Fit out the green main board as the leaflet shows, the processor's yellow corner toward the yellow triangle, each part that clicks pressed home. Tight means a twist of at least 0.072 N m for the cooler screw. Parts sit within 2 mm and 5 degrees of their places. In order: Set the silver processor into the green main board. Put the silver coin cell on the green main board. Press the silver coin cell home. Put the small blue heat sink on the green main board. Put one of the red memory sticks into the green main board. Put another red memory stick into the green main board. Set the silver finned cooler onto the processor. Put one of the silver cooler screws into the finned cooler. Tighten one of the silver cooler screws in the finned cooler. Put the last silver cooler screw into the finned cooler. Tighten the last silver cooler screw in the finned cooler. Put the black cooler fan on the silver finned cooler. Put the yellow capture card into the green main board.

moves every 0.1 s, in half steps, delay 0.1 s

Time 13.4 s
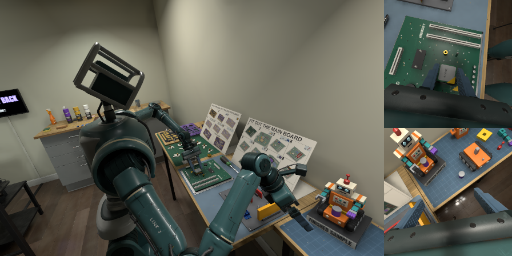C521 R568621352557582496493499400110e486616316 L490656470528580446407508463039e427576544

L497504503
L495502503
L495502503501500502500
L496504501504500507500
L498504501505500512500
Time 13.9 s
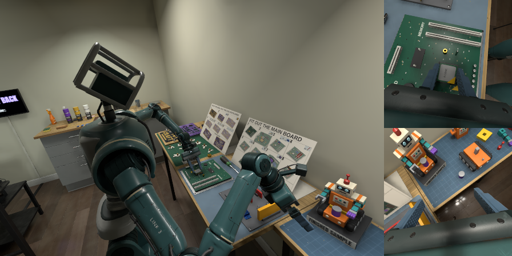C521 R568621352557582496493499400110e486616316 L490657470528580447407508463039e426576544

L498506501505500514500
L498506501505500512500
L500506500504500509500
L502506499502500507500
hold
